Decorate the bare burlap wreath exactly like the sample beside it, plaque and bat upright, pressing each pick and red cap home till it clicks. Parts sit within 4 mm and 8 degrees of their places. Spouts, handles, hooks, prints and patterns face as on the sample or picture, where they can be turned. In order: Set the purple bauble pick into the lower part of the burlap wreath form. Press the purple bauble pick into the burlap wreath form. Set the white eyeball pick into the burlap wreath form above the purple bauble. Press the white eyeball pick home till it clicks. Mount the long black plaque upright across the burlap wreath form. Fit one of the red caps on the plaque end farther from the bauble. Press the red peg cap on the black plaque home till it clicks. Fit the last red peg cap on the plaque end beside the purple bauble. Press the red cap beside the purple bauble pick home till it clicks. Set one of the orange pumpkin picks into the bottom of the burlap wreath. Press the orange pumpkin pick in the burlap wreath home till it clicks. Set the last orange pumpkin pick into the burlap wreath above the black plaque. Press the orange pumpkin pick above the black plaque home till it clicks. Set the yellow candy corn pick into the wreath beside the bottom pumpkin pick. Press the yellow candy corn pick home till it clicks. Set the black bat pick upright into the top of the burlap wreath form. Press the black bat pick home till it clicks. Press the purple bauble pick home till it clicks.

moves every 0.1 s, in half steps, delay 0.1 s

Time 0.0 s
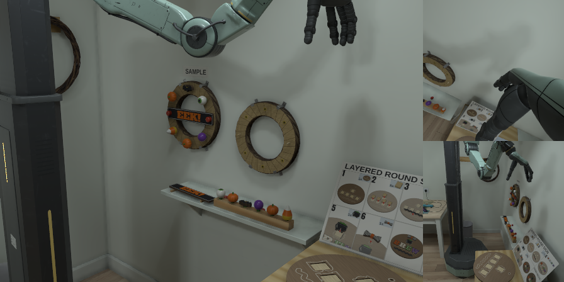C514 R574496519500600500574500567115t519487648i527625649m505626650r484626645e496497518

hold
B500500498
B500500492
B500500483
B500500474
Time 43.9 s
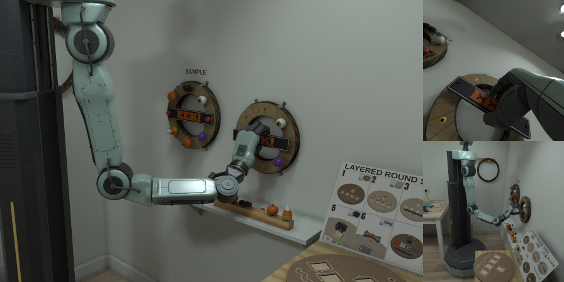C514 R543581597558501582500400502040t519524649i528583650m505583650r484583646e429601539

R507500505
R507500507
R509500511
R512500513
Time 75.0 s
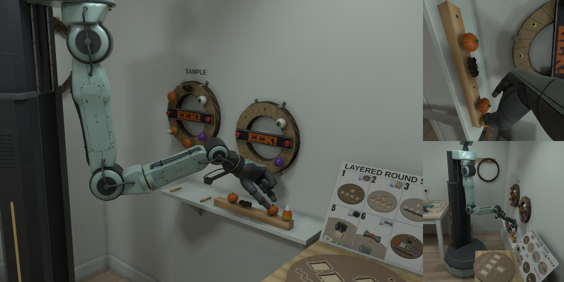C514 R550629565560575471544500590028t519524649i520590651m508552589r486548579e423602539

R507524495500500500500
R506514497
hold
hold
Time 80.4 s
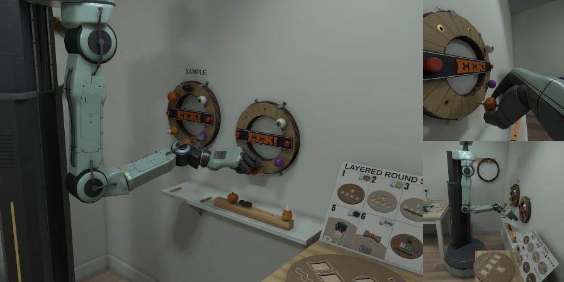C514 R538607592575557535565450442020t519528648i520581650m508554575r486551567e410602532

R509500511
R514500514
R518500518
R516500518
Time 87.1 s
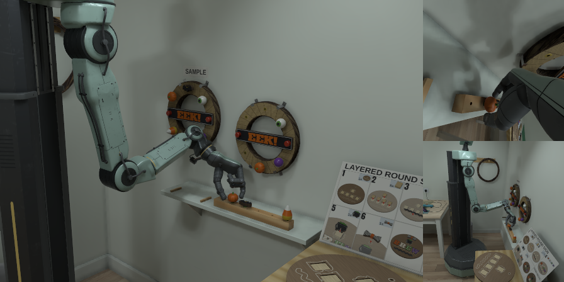C514 R521632593514579441597501524028t519524648i519589650m508552589r486549580e429600552

hold
Rt500501500i500499500
Rt500505500i500496500
R500502500500500498500
Rt500504500i500496500
Rt500503500i500496500
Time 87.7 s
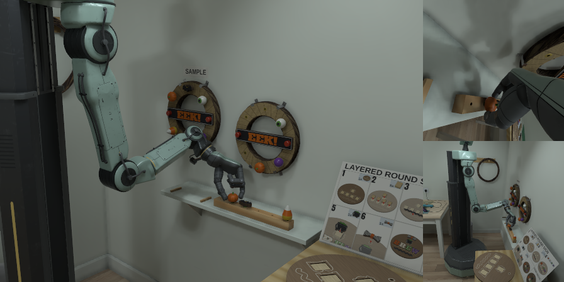C514 R521633593515579441597500524022t519528648i520586650m508552589r486549580e428600552

Rt500503500i500496500
Rt500503500i500496500
Rt500501500i500498500
R500498500t501505499i501495499m500500498r500500498
R500490500t501509498i501491498m500500496r500500496
R500480500
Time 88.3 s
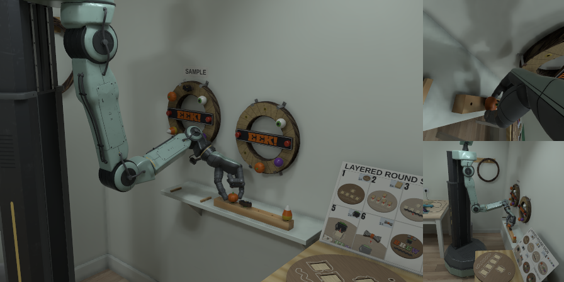C514 R521632593515579441597500524018t520530648i520583650m508552588r486549578e428600552

R500468500t500510498i501490498m500500496r500500497
R500460500m500500496r500500497
R500452498507502495500t501509498m500500496r500500497
R498450498515504490500m500500496r500501497
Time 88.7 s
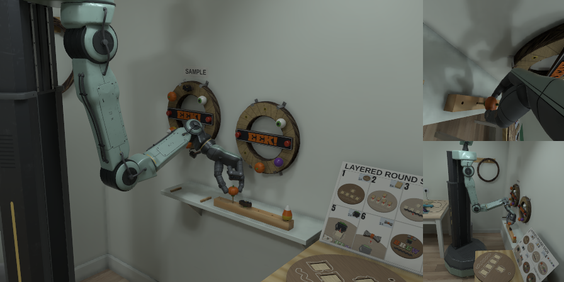C514 R521625593515580441597499524017t519531648i520582650m508552582r486549574e429600553

R496448498520504485500m500500496r500501497
R496446500526504483500
R496444500530504480500m500501497r500501497
R496444500530506480500
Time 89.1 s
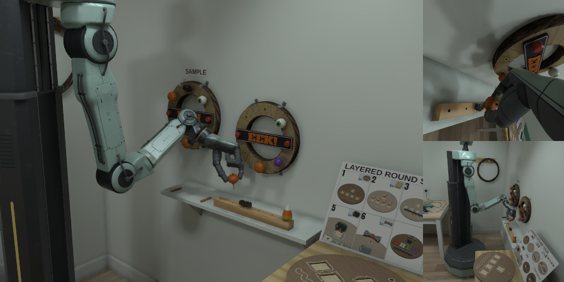C514 R520613593524587456597484520017t520531648i520582650m508552578r486550570e427601550

R496444500530506480500
R496444502530506478500m500501499r500501498
R494446503530504478500
R494446503532504478500
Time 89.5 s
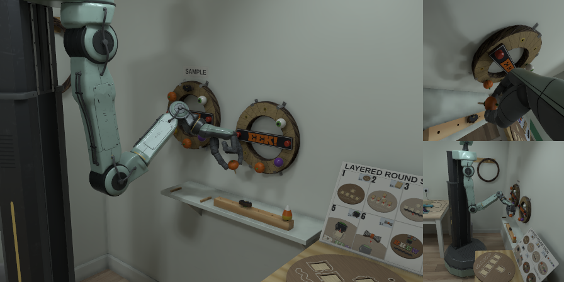C514 R520599595538590478593463508018t520531648i520582650m508554576r486551567e422602544

R494446503532506480500
R496446502530506480500
R497448504530504478500
R497450504532504478500
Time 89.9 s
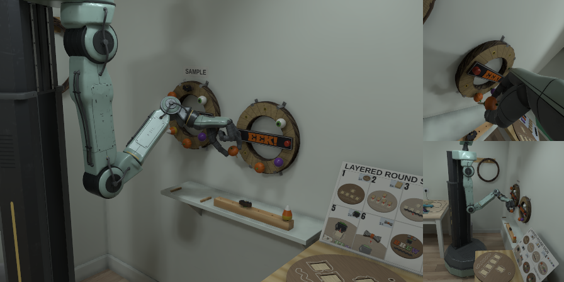C514 R519589596549587495587450496018t520531648i520582650m508554576r486551567e419602541

R497450504532506478500
R497452504530506478500
R497456506530504480500
R499460506532504480500
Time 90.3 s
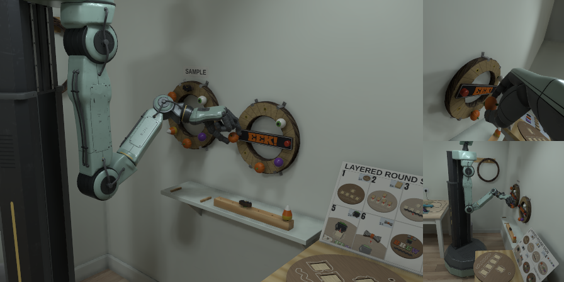C514 R519578598563577513577440480018t520531648i520582650m508554576r486551567e416602538

R499462508532504478500
R501466508532506478500
R501470510530504480500
R503474512528504481500
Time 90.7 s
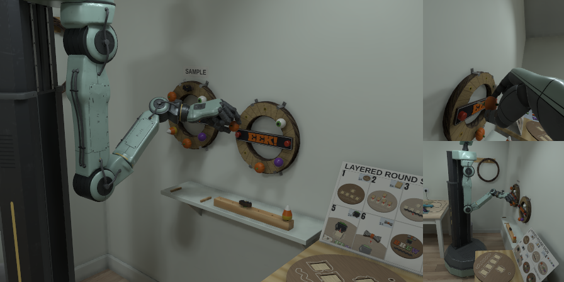C514 R520569600575561527566436462018t520531648i520582650m508554576r486551567e414602535

R505480511524504483500
R507486511519504488500
R512492513509502493500
R512498515
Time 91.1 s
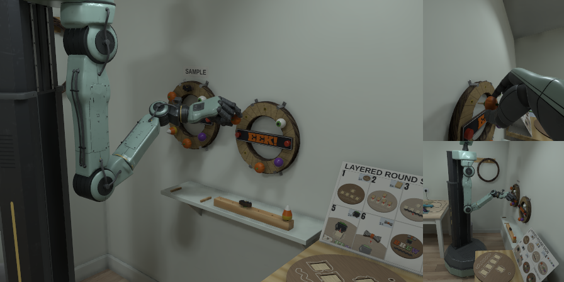C514 R521564603581548533558436450018t520531648i520582650m508554576r486551567e414602535

R507500509
hold
hold
R502500504502502498500
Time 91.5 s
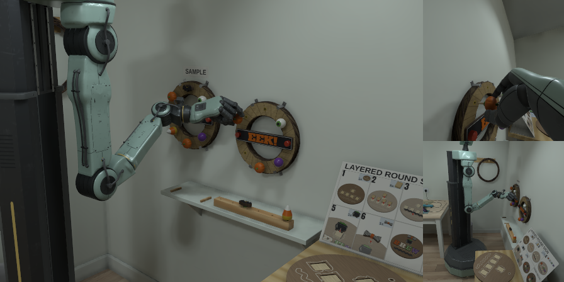C514 R523564605582547533558436450018t520531648i520582650m508554576r486551567e415602537

R505502509504504498500
R508502513
R510500513
R514500514
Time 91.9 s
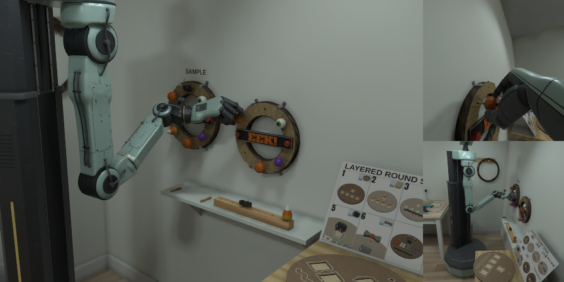C514 R524564607583546533556436448018t520531648i520582650m508554576r486551567e417602538

R516500518
R516500516
R514500514
hold
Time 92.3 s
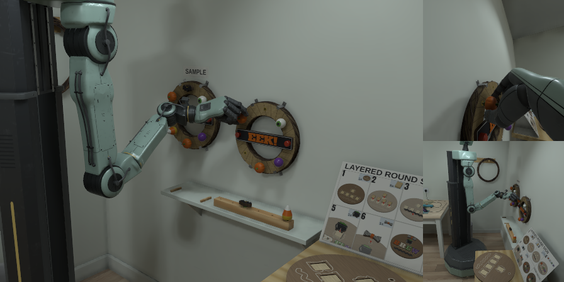C514 R527564611583546533556436448018t520531648i520582650m508554576r486551567e419602542

hold
hold
hold
Rt501507499i501493499
Rt500502500i500498500
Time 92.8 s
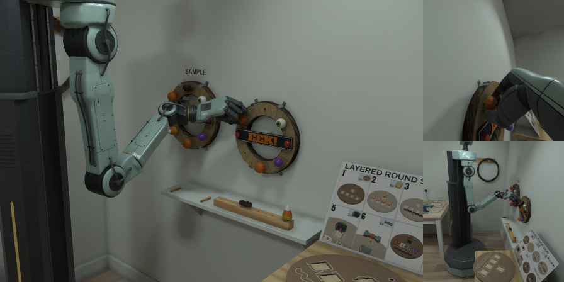C514 R528564611583546533556436448018t520531648i520582650m508554576r486551567e420602543

Rt500499500i500501500
hold
Rt500499500
Ri500501500
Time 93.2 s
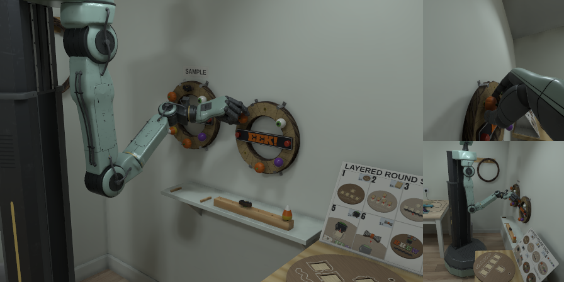C514 R528564611583546533556436448021t519529649i520584650m508554576r486551567e420602543

Rt500497500i500503500
hold
Rt500497500m500499503r500499502
Rm500499507r500499506
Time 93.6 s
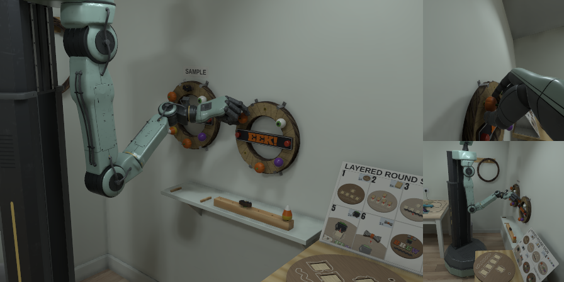C514 R528564611583546533556436448025t519526649i520587650m508554576r486551567e420602543

R498500498m500500507r500499508
R491500489m500500507r500499507
R481500480t500499500m500500506r500499506
R473502477m500499505r500499504
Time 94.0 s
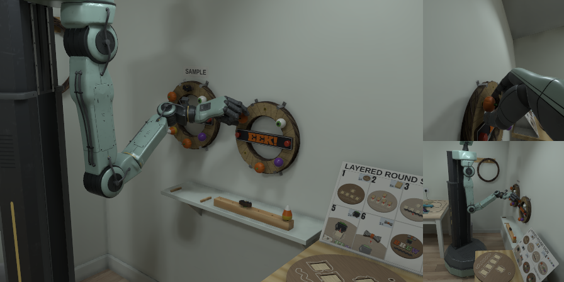C514 R526564609583546533556436448026t519525649i520587650m508553586r486549577e418602541

R467506478m500500502
R469516490m500500502
R474520503r500500501
R484518514
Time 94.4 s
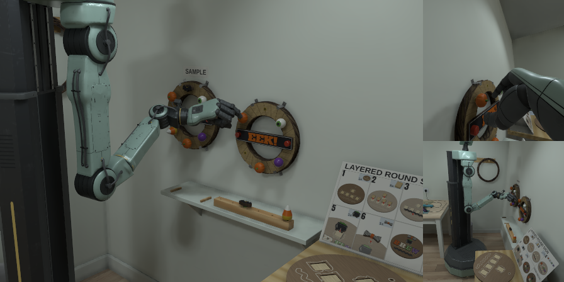C514 R519567607583546533556436448026t519525649i520587650m508553589r486549579e414602535

R492516517
R504510520
R512504519
R516502518
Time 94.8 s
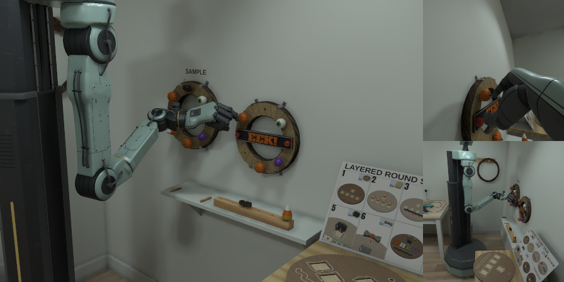C514 R519569610583546533556436447026t519525649i520587650m508553589r486549580e416602537

R516502516
R516504516i500501500
Ri500502501
hold
